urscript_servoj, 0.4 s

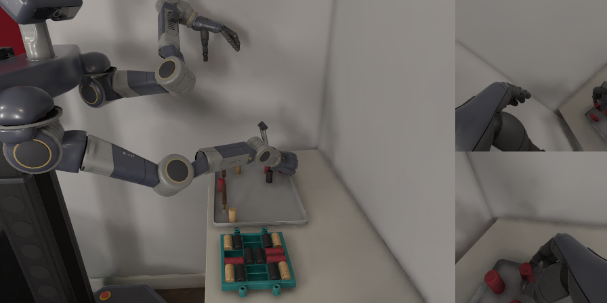R joints -18 67 -46 22 55 -30 40, 702 182 894, 0 67 -75, 100 0 0, 8, tips 15 30 124, 15 62 126, 7 44 65, -10 41 58, -22 41 52. L joints -22 105 43 98 -54 -115 -64, 490 305 1287, 31 8 -95, -95 12 -30, 96, tips 15 12 123, 21 -106 124, 4 -106 125, -13 -107 122, -28 -104 102. Torso joints 578. Base. Camera 464 -827 1471, 3 89 -45, 100 -5 -2
servoj([-0.3092, 1.1609, -0.7964, 0.3780, 0.9529, -0.5182, 0.6913]) # right
rq_move(233) # right
set_thumb([0.015, 0.030, 0.124]) # right
set_index([0.015, 0.062, 0.126]) # right
set_middle([0.007, 0.044, 0.065]) # right
set_ring([-0.010, 0.041, 0.058]) # right
set_little([-0.022, 0.041, 0.052]) # right
servoj([-0.3851, 1.8287, 0.7476, 1.7163, -0.9384, -2.0119, -1.1132]) # left
rq_move(0) # left
set_thumb([0.015, 0.012, 0.123]) # left
set_index([0.021, -0.106, 0.124]) # left
set_middle([0.004, -0.106, 0.125]) # left
set_ring([-0.013, -0.107, 0.122]) # left
set_little([-0.028, -0.104, 0.102]) # left
set_torso([0.578])
set_base([0.000, 0.000, 0.0000])

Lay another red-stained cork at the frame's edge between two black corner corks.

servoj([-0.2554, 1.1521, -0.8231, 0.4977, 0.8912, -0.5781, 0.7520]) # right
rq_move(255) # right
set_thumb([0.016, 0.038, 0.122]) # right
set_index([0.016, 0.054, 0.124]) # right
set_middle([0.007, 0.044, 0.064]) # right
set_little([-0.021, 0.040, 0.053]) # right
servoj([-0.3857, 1.8286, 0.7468, 1.7166, -0.9387, -2.0121, -1.1129]) # left
set_base([0.000, 0.000, 0.0006])
